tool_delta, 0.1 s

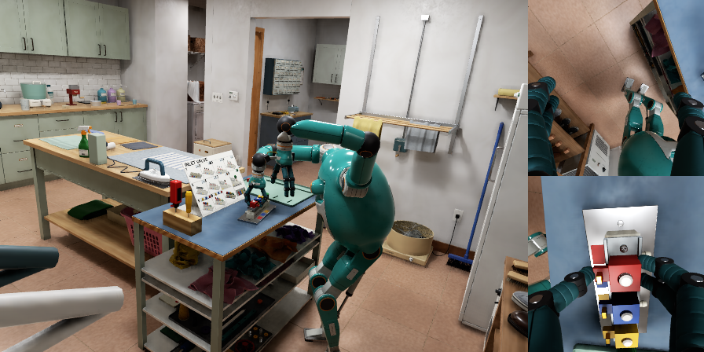R 5 689 1740, -2 100 0, -93 -1 37, 45, tips 0 -31 145, 12 31 147, -12 31 147. L 97 441 1312, 0 100 0, -39 -1 92, 126, tips 0 75 145, 12 -74 147, -12 -74 147. Base. Camera 1597, 2 29 96, 100 -7 0

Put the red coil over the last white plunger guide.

R500500501500500500502t500498500i500501500m500502500 L500500500
